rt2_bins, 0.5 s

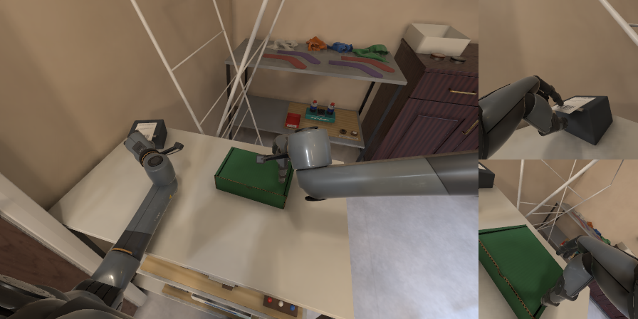R 574 37 940, 14 3 -99, 95 28 14, 88, tips 17 -4 124, 28 98 125, 6 103 125, -18 103 121. L 600 536 879, 62 48 -62, -5 -77 -64, 13, tips 17 -26 124, 25 -67 125, 6 -44 75, -13 -40 67. Base. Head 17 45. Camera 128 24 1384, 68 21 -70, 29 -96 0

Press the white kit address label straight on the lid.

0 147 116 119 126 136 192 71 128 135 128 128 122 128 128 121 128 129 122 128 134 145 127 128 128 128 241 128 124 128 128 132 128 128 128 128 128 128 128 128 128 128 128 128
